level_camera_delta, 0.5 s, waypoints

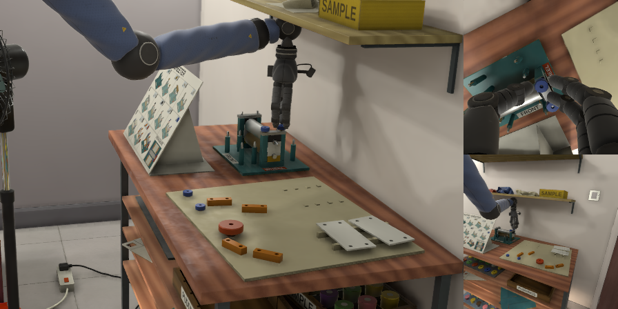R 165 553 2097, -1 100 -6, -17 -6 -98, 24, tips 0 -24 176, 15 22 178, -15 22 177. Base. Camera 1464, 1 30 95, 100 -4 0

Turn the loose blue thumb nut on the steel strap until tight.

R498498500500376501501t500501500i500500500m500501500 B500500500
